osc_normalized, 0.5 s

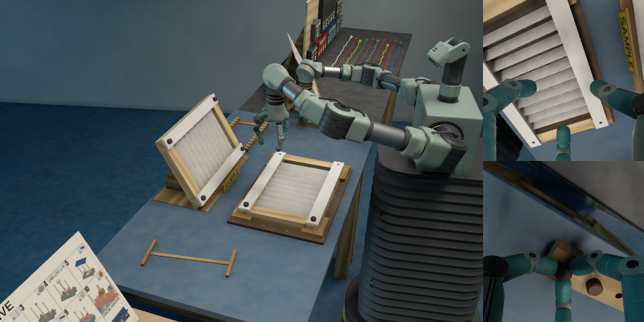R 529 -475 845, 0 0 -100, -99 16 0, 15, tips 0 -16 133, 13 8 133, -13 7 133. L 586 120 1031, 0 1 -100, 100 -4 0, 68, tips 0 42 147, 37 -21 146, -36 -21 146. Base. Camera 381 1732 1886, 17 -85 -50, -98 -19 0

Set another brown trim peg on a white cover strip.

[-0.002, 0.001, 0.113, 0.000, 0.000, 0.000, 1.00, 0.000, 0.010, -0.011, -0.034, -0.015, -0.017, 0.034, -0.015, -0.017, 0.000, 0.000, 0.000, 0.000, 0.000, 0.000, 0.04, 0.000, 0.000, 0.000, 0.000, 0.000, 0.000, 0.000, 0.000, 0.000, 0.000, 0.000, 0.000]
